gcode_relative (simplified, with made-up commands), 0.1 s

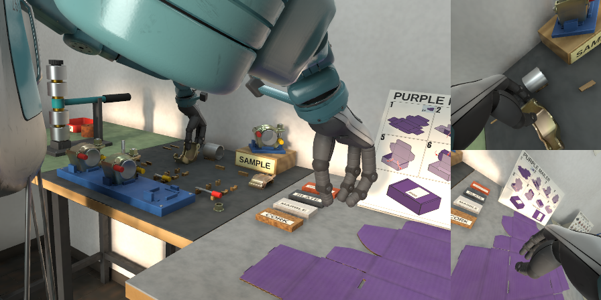R 521 -242 147, 0 0 -100, 100 0 0, 17, tips 15 31 124, 21 62 126, 4 63 125. L 553 445 41, -24 -18 -95, -76 -58 30, 16, tips 15 -30 124, 24 -60 126, 6 -62 126. Base. Camera 158 -627 335, 42 87 -25, 91 -42 6

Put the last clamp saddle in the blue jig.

T1 G91 G1 X0.0 Y0.0 Z0.0 A0.0 B0.0 C0.0 S17.2
T2 G91 G1 X0.0 Y0.0 Z0.0 A0.0 B0.0 C0.0 S13.4
T2 M100 (index) 0.1 -2.3 -0.8
T2 M100 (middle) 0.0 2.2 -0.4
